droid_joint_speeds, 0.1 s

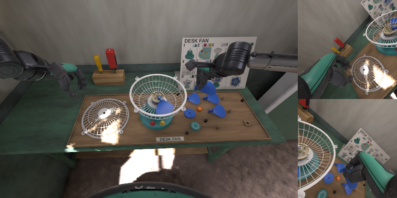R joints 102 63 -112 121 51 -62 70, 477 -208 1050, 1 -4 -100, 100 0 1, 0, tips 15 39 124, 16 53 126, 7 45 63, -10 43 56, -22 41 51. L joints 64 86 -65 133 64 -60 40, 410 253 1090, 0 0 -100, -98 22 0, 23, tips 15 -28 124, 24 -66 125, 7 -65 126, -10 -40 66, -21 -39 60. Torso joints 373. Base. Head 0 49. Camera 88 0 1427, 64 0 -77, 0 -100 0

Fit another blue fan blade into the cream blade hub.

[0.02, -0.70, 0.13, -0.08, 0.11, -0.40, 0.47, 1.00, 0.000, 0.000, 0.000, 0.000, 0.000, 0.000, 0.000, 0.000, 0.000, 0.000, 0.000, 0.000, 0.000, 0.000, 0.000, 0.00, 0.00, 0.00, 0.00, -0.01, 0.00, 0.00, 0.77, 0.000, 0.000, 0.000, 0.000, 0.000, 0.000, 0.000, 0.000, 0.000, 0.000, 0.000, 0.000, 0.000, 0.000, 0.000, 0.001, 0.000, 0.000, 0.00, 0.00, 0.00]
